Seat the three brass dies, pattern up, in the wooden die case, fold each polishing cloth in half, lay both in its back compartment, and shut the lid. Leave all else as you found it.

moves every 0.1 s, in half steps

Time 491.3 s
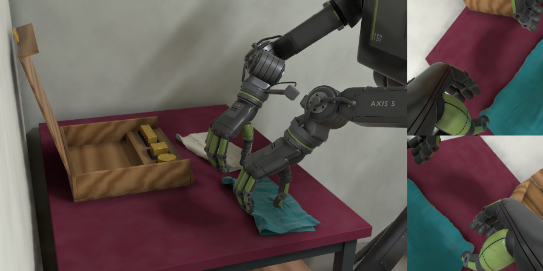C522 R517620506504600501418504444036t515522624i521572625m504572625r488573622l473575609e542584596 L529620463503600502600497496036t515478624i521428625m504427625r488427621l473425609e610552414

R520498468 L526498468 B505486494
R518498473498498500500 L522498472 B504487494
R518498477 L520498476500498498500 B503489494
R514498479500498500500 L519498481 B503491495
R513498483 L515498483500498500500 B503493497
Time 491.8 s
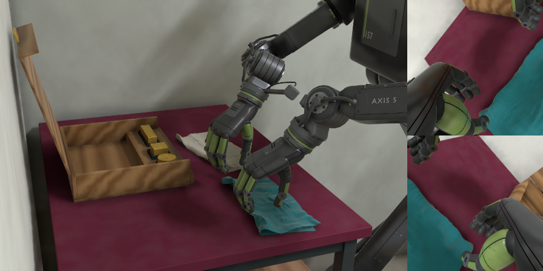C522 R516620507503600501417503444036t515522624i521572625m504572625r488573622l473575609e540583596 L529620464504600502600496496036t515478624i521428625m504427625r488427621l473425609e612549418

R509498487500498500500 L509498489 B502495498
R506498494 L506498496 B501497499
hold
hold
hold
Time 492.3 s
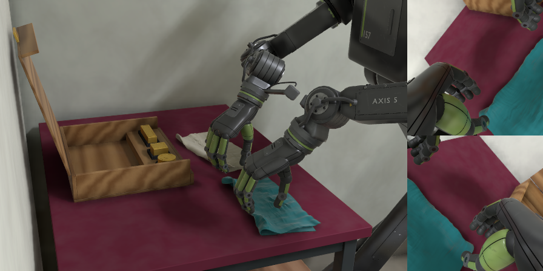C522 R517620506503600501418503443036t515522624i521572625m504572625r488573622l473575609e539583596 L529620463504600502600496496036t515478624i521428625m504427625r488427621l473425609e613549419

hold
hold
hold
R502496502 L502496502
Re496506496 Le502508500
Re494512494 L502496502e504514498
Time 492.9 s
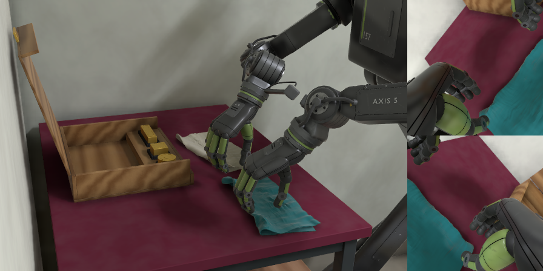C522 R517620506503600501418503443036t515522624i521572625m504572625r488573622l473575609e539584596 L529620463504600502600496496036t515478624i521428625m504427625r488427621l473425609e613550419

Re494518494 Le504520498
R500494502e492518495 Le504520498
Re489520493 Le504524498
Re489520493 Le506528498
Re489522491 Le506528498
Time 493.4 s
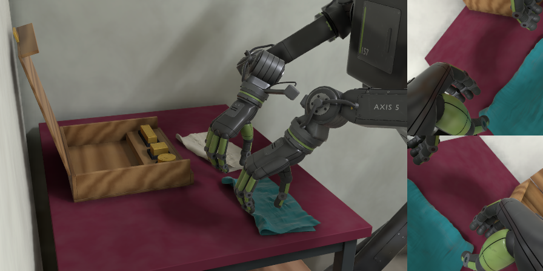C522 R517620506503600501418503443036t515522624i521572625m504572625r488573622l473575609e537589595 L530620463504600502600496496036t515478624i521428625m504427625r488427621l473425609e614556419

Re491522491 Le504528498
Re491522491 Le504530498
Re491520491 Le504528500
Re491518493 Le502526500
Re493514492 L500498502e502524500
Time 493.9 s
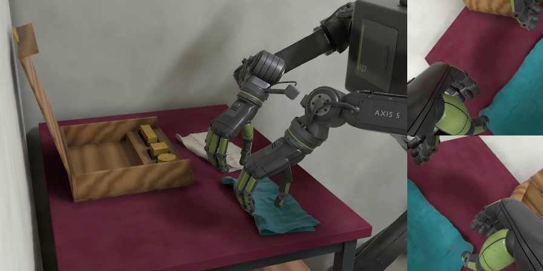C522 R517620506503600501418503443036t515522624i521572625m504572625r488573622l473575609e534595593 L530620464504600502600496496036t515478624i521428625m504427625r488427621l473425609e615563418

Re495514492 Le502520500
R502500502e496510494 L502500502e502514500
Re498506496 Le500510500
hold
hold
hold
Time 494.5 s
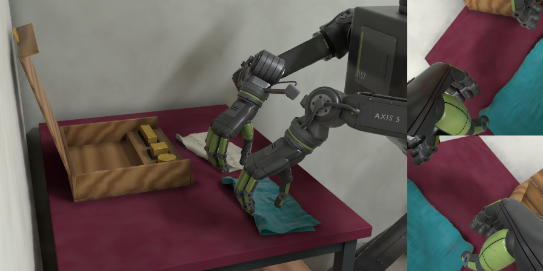C522 R517620506503600501418503443036t515522624i521572625m504572625r488573622l473575609e533597592 L529620463504600502600496496036t515478624i521428625m504427625r488427621l473425609e615567418

hold
hold
R498512502500498500500t500503500i500499500r500497500l500497500 L500510504500498500500t500497500i500502500m500501500r500503500l500503500
R494526504t501514498i500493499m500497500 L500524506500496500500t501487498i500507499m500503500
R492534505500496500500t500506500i500497500m500499500 L498534506498496500500t500495500i500503500m500501500
R492538505500494500500t501517496i500491498m500494499 L498538506498496500500t501485496i500508498m500505499
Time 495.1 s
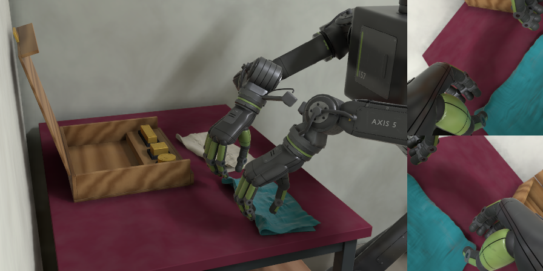C522 R516623507504600501418503442026t516529623i521569625m504571625r488570622l473573609e534599594 L529624464504600502600496498026t516472623i521432625m504429625r488429621l472428609e614569418

R496534504t499494501i500501500m500499500 L500534504t499506501i500498500m500501500
R500524504 L502524502500498500500
R502514502i500504501 L502516502
R502510502i500502501 L502512502t500504501
R500508502 L500506502
